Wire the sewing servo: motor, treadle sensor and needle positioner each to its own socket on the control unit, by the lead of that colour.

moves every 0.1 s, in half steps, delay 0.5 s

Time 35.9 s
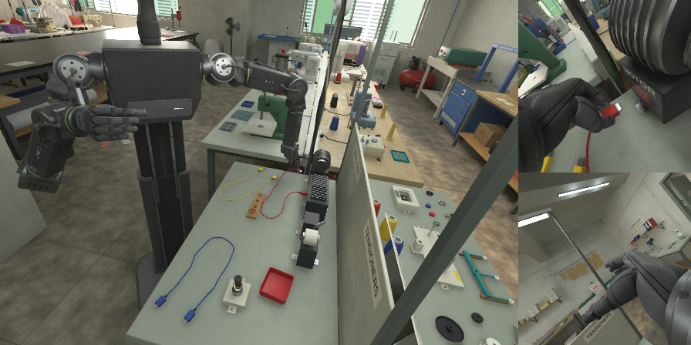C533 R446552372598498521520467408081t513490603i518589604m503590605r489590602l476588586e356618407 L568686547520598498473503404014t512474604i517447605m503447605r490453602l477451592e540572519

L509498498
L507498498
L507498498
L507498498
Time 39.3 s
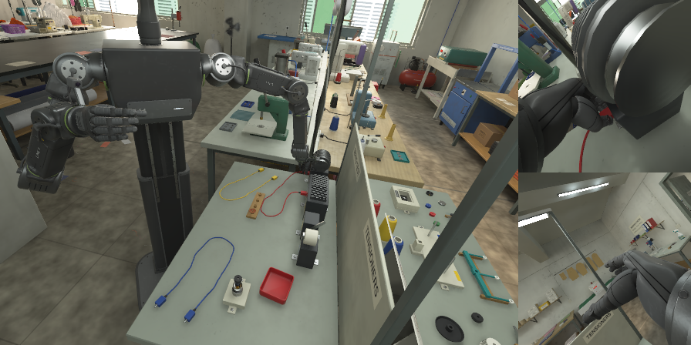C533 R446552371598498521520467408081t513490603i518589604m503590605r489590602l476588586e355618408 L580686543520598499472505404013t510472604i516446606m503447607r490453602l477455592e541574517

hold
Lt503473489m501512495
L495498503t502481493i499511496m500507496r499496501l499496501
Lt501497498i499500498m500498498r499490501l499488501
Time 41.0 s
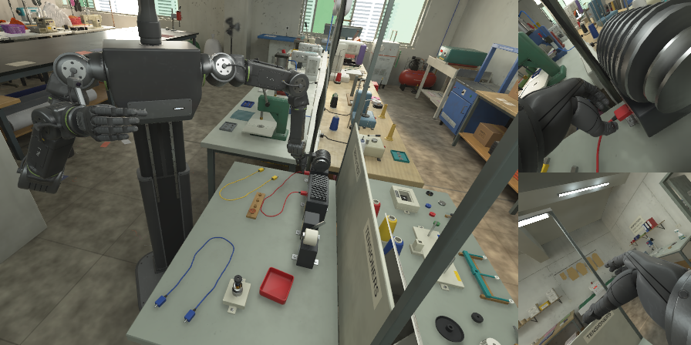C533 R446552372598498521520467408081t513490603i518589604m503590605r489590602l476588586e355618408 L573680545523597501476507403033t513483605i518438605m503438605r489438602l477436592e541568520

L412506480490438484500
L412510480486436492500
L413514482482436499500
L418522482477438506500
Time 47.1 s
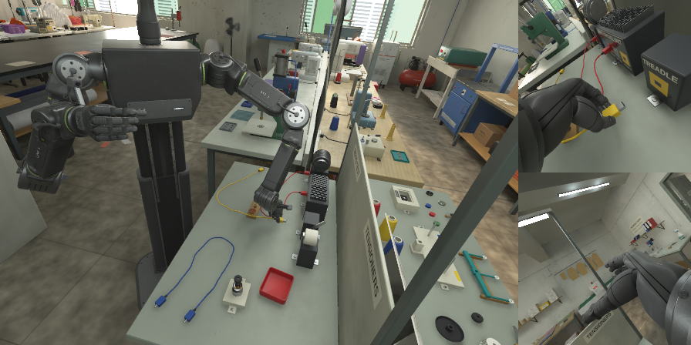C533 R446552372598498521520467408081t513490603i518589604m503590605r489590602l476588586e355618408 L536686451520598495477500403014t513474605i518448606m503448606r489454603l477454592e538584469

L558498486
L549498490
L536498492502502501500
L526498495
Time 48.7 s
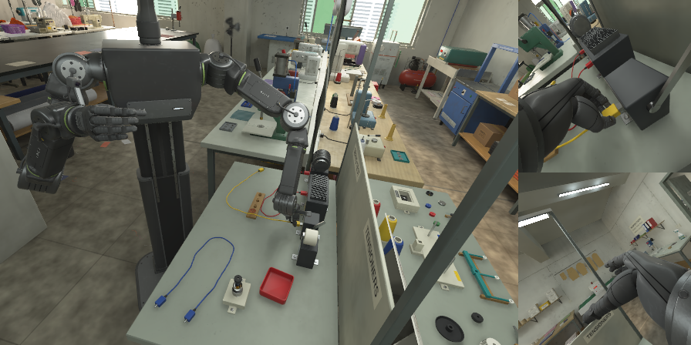C533 R446552372598498521520467408081t513490603i518589604m503590605r489590602l476588586e355618408 L553686447519598499473504404014t513474605i518448606m503448606r489455603l477454592e538584467

Lt503471488i499519493m500510496
Lt506458474i499527487m500515493
Lt509450461i499533481m501519490
L504498499t509450460i500534480
L509498498r502509496l500501500
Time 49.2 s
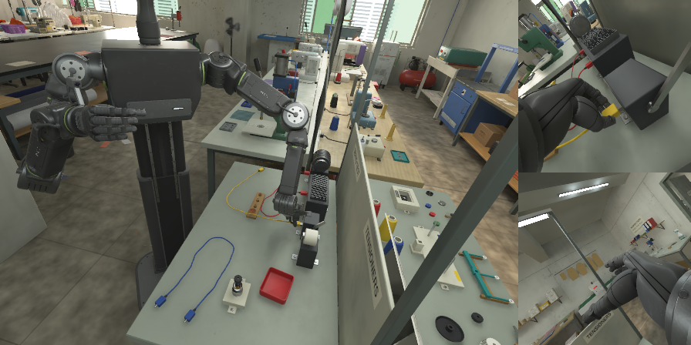C533 R446552372598498521520467408081t513490603i518589604m503590605r489590602l476588586e355618408 L553686447519598499473504404013t513474605i517447606m504448606r489455603l477454592e538584467

L514498496i499535480m502520490
L517500493
L522500490499500498500
L522500488t509450460i499536480l500501500
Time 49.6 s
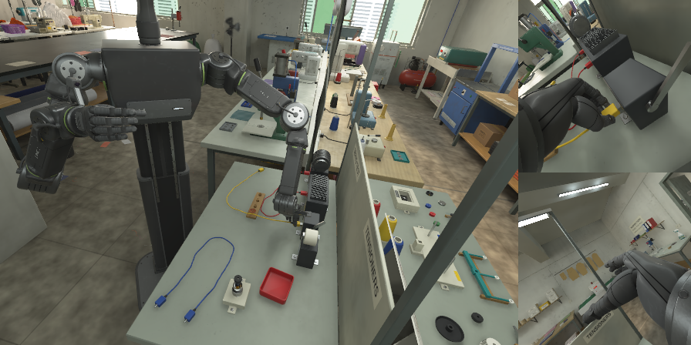C533 R446552371598498521520467408081t513490603i518589604m503590605r489590602l476588586e355618408 L553686447519598499473504404012t513472604i517447606m502448606r489455603l477455592e538584467

L525500487
L527500485
L529502486
hold
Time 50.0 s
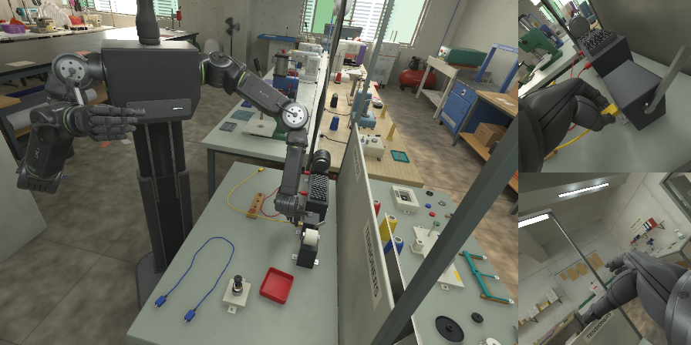C533 R445552372598498521520467408081t513490603i518589604m503590605r489590602l476588586e355618408 L554686446519598499473504404011t514472604i517447606m504448606r489457602l477456592e537585467

L527502487
hold
hold
L527502487
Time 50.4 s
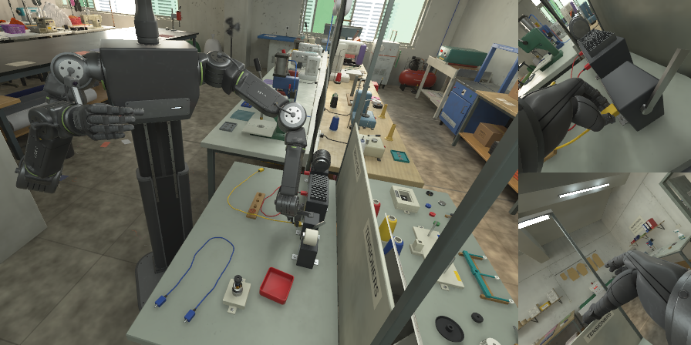C533 R444552372598498522520467408081t513490603i518589604m503590605r489590602l476588586e355618408 L555686446519598499473505404012t513472604i516447607m504448606r489456602l477457592e537585466

L529502486
hold
L529502486
hold
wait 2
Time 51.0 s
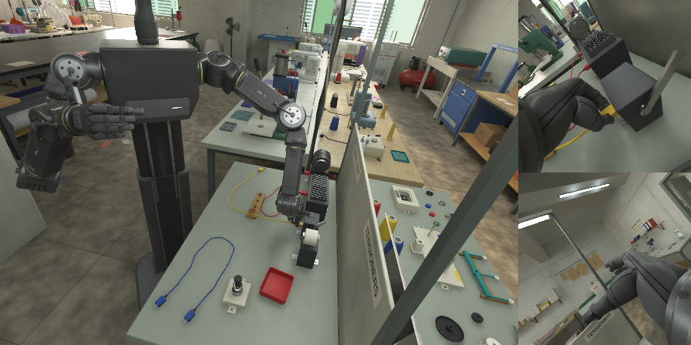C533 R444552372598498522520467408081t513490603i518589604m503590605r489590602l476588586e356618408 L555686446519598500473505404012t511472604i516446607m504448606r489456602l477457592e537585466

L529502486
L531502486
L531502486
hold
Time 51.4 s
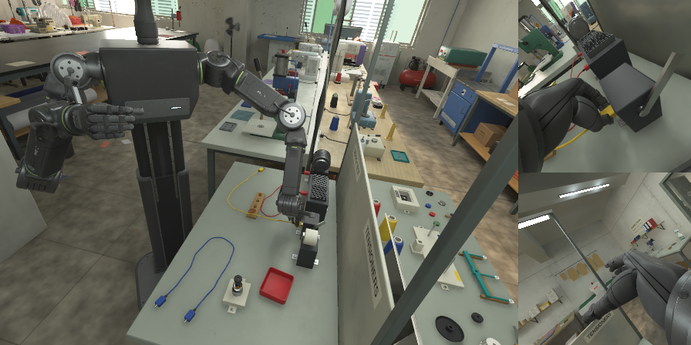C533 R444552372598498522520467408081t513490603i518589604m503590605r489590602l476588586e356618407 L556686446519598500473505404012t510472604i516446607m504447607r489455602l477457592e537585466

Lt514451461i499537479m500523489l500501500
hold
hold
hold
Lt514452464i499536481m502522489
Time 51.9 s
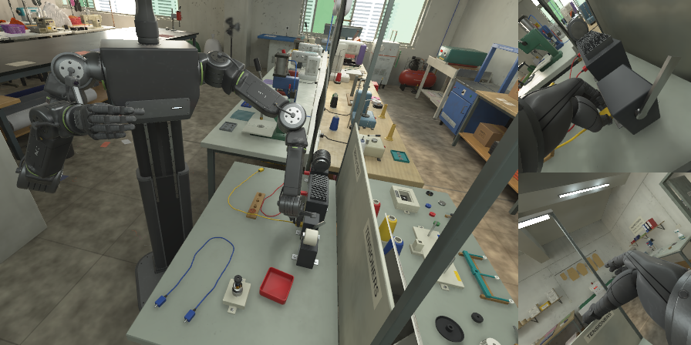C533 R445552372598498522520467408081t513490603i518589604m503590605r489590602l476588586e356618407 L557686446519598500473505404012t508471604i516446607m504447607r488453603l477457592e537586466

L516500490t513456471i499533484m501520490r502509496
L510502495t511461478i499529487m502518492
L504502499t510465482i500527489m500517493r502508497
L499502502t510466484i499525490m497516493r502507497
L493502504t510468486i500524491m501515494
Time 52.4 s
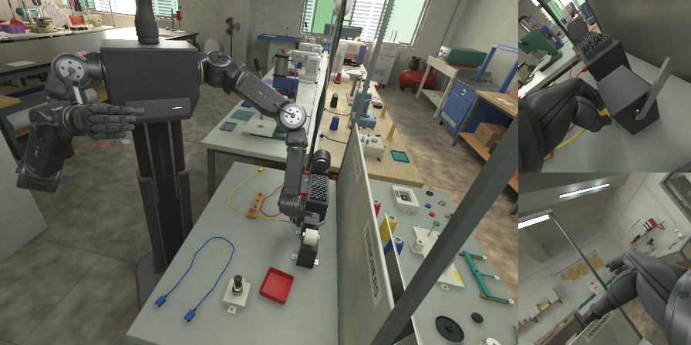C533 R445552372598498522520467408081t513490603i518589604m503590605r489590602l476588586e356618407 L557686446519598500473505404012t507471603i517446607m503446607r488453603l477458592e537586466

L486502504t509469486i500523491r501506497
Lt509470487i501522492m501514494
Lt508470487r500505498
Lt506470488i497521492
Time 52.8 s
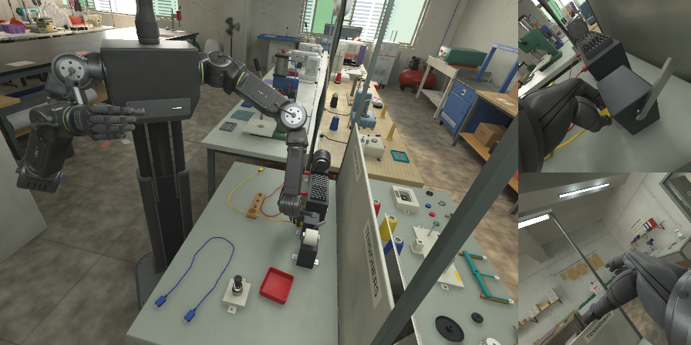C533 R445552372598498521520467408081t513490603i518589604m503590605r489590602l476588586e356618408 L557686446519598499473505404012t506472604i517446607m503447607r489453603l477458592e537585466

Lt506471488
Lm501513495
hold
Lt505471488i499520492m500512494
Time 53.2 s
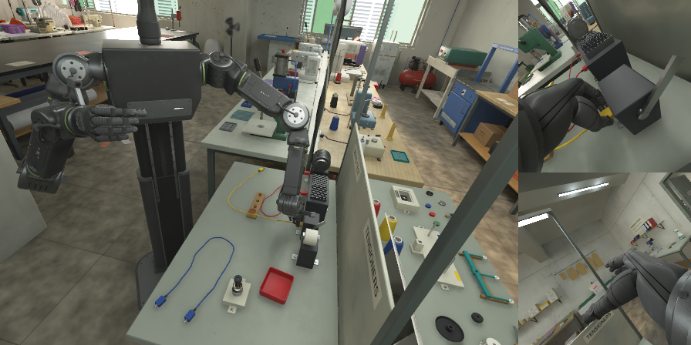C533 R446552371598498521520467408081t513490603i518589604m503590605r489590602l476588586e356618408 L556686446520598499473504404013t510473605i519447607m504448607r489454602l477458592e538584467

L496500501t504480493i500513495m500507496r500499499l499495500
L496498501t503496498i500501498m500497498r499490500l498486501
Lt502508499i500492498m500491498r499485501l500480500
L496496501t502510499i499492498m500491498r501489500l501485499
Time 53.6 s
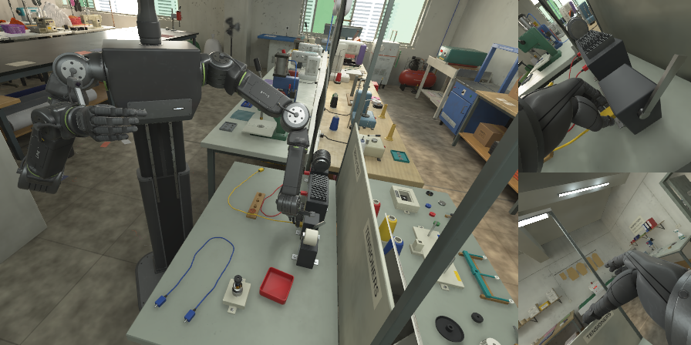C533 R446552372598498521520467408081t513490603i518589604m503590605r489590602l476588586e356618408 L556686446520598498472504404013t510473605i518447607m504448607r489455602l477458592e538584467

Lt502510500i499492499r501492500l501492499
L495492503t501505500i500497500m500497500
L483476507t500501500
L467458519501496498500l500499500
L450448550498488493500
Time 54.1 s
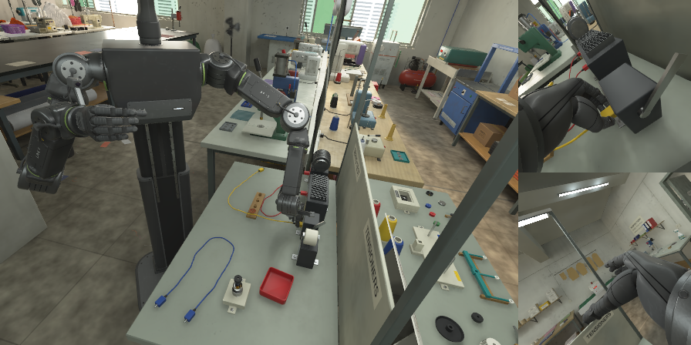C533 R446552372598498521520467408081t513490603i518589604m503590605r489590602l476588586e355618408 L556686446520598498472504404018t512475604i518445606m504444606r488446602l476445593e538584467

L435448583494478486500e529454548
L433460611493470481500e528458561
L434472630491462481500e522472567
L438484642493458481500
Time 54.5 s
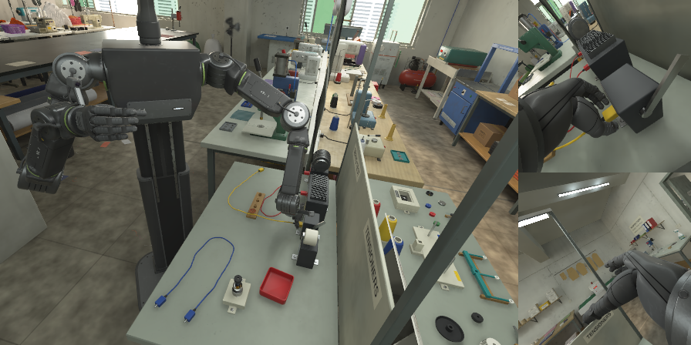C533 R446552372598498521520467408081t513490603i518589604m503590605r489590602l476588586e355618408 L555685447520598498472504404033t513484604i518438605m503438605r489439602l477437592e538584468

L442492645494456484500
L446496647496456486500
L447498647497454489500
L447498647498454491500
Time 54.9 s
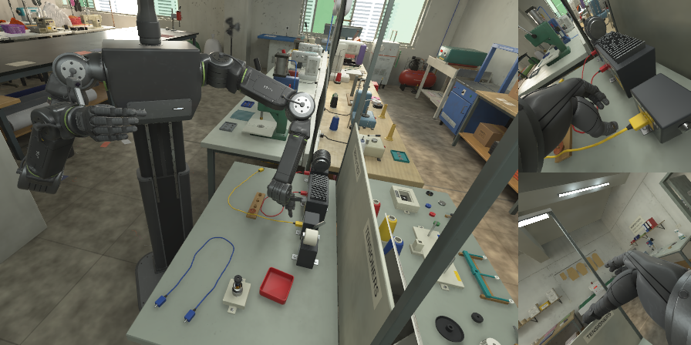C533 R446552372598498522520467408081t513490603i518589604m503590605r489590602l476588586e355618408 L547677456526597498481503402033t513483604i518438605m503438605r489439602l477436592e543577475

L448500645500454494500
L448502645501454496500e492490589
L451504644502454499500e488490590
L452506646501454502500e487482586
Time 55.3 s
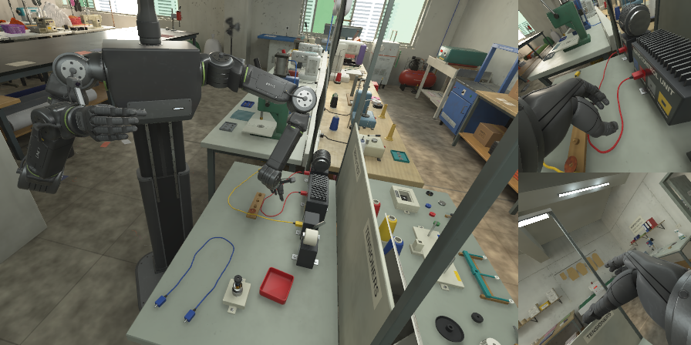C533 R446552372598498522520467408081t513490603i518589604m503590605r489590602l476588586e355618408 L538676479535594501504500400033t513483604i518438605m503438605r489439602l477436592e545575488

L452508646501454504500e485480577
L452512644498456506500e485482564
L455514643498456508500
L455518643497456510500
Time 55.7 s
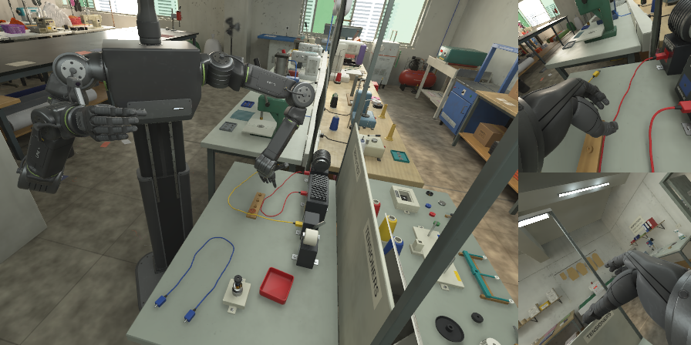C533 R446552372598498522520467408081t513490603i518589604m503590605r489590602l476588586e355618408 L531676502538592509528498404033t513483604i518438605m503438605r489439602l477436592e545574501

L457520637497456511500
L461520622497462511500
L468516599495468509500
L479510565496480505500
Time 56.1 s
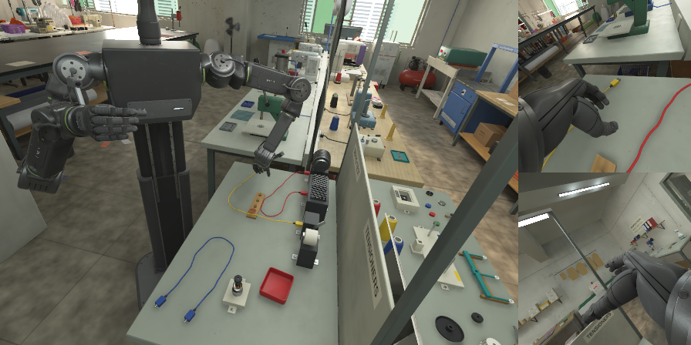C533 R446552372598498522520467408081t513490603i518589604m503590605r489590602l476588586e356618408 L523678525533593518551499414033t513483604i518438605m503438605r489439602l477436592e542572514

L488506534
hold
hold
hold
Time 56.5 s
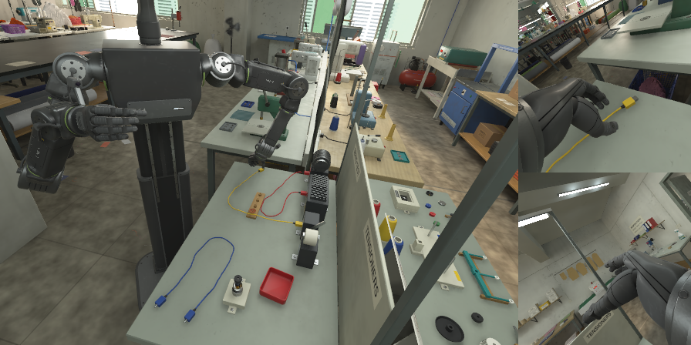C533 R446552372598498522520467408081t513490603i518589604m503590605r489590602l476588586e356618407 L516681546523594523569501428033t513483604i518438605m503438605r489439602l477436592e541570519

hold
L506516508494500505500
L516536517489502507500
L524554524487502509500e491540495
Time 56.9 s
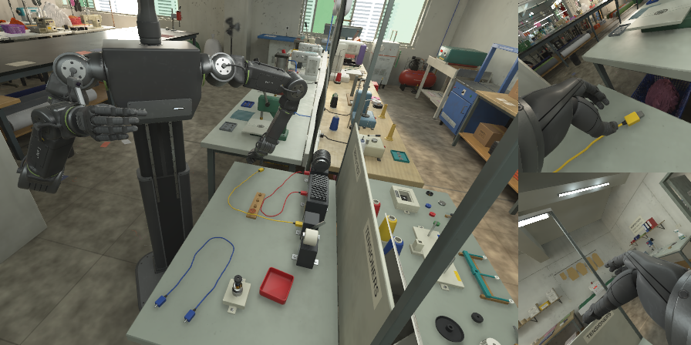C533 R446552372598498521520467408081t513490603i518589604m503590605r489590602l476588586e356618407 L514682554519595524575502434032t513483604i518438605m503438605r489439602l477436592e540571520

L527564527485502508500t500498500i500502500m500502500r500503500l500502500
L525562526t500496500i500504500m500505500r500506500l500505500
L520556523493502504500t500496500i500504500
L512538516t500496500i500504500m500505500r500506500l500505500
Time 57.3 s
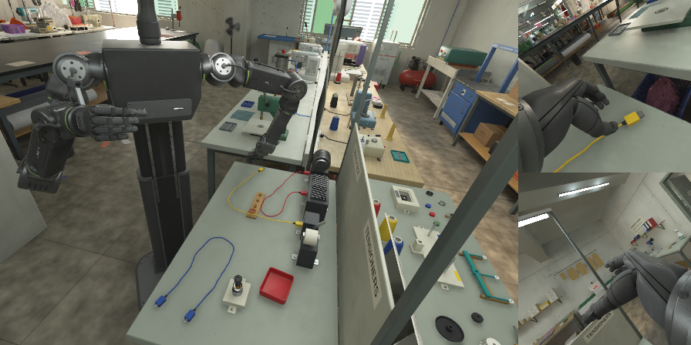C533 R446552372598498521520467408081t513490603i518589604m503590605r489590602l476588586e356618407 L514684555518596523575502434032t513483604i518438605m503438605r489439602l477436592e540572520

Lt500497500i500504500m500505500r500506500l500505500
Lt500497500i500504500m500505500r500506500l500505500
Lt500497500i500504500m500505500r500506500l500506500
Lt500496500i500504500m500505500r500506500l500506500
